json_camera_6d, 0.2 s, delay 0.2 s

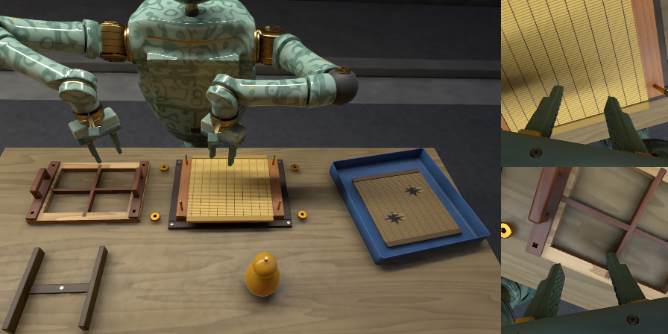R -397 -37 920, 3 71 70, -77 46 -43, 49. L -81 -28 933, -10 71 69, -89 -38 26, 49. Base. Camera 800, 5 -65 -76
{"right": {"position": [-0.397, -0.037, 0.920], "rotation": [0.632, 0.529, -0.567, -0.775, 0.460, -0.434], "gripper": 0.049}, "left": {"position": [-0.081, -0.028, 0.933], "rotation": [-0.452, 0.587, -0.672, -0.886, -0.381, 0.264], "gripper": 0.049}, "base": [0.000, 0.000, 0.000]}

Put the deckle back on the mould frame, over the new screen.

{"right": {"position": [-0.474, -0.028, 0.907], "rotation": [0.460, 0.597, -0.657, -0.888, 0.321, -0.330], "gripper": 0.049}, "left": {"position": [-0.183, -0.025, 0.923], "rotation": [-0.300, 0.625, -0.721, -0.949, -0.271, 0.159], "gripper": 0.049}, "base": [0.000, 0.000, 0.000]}
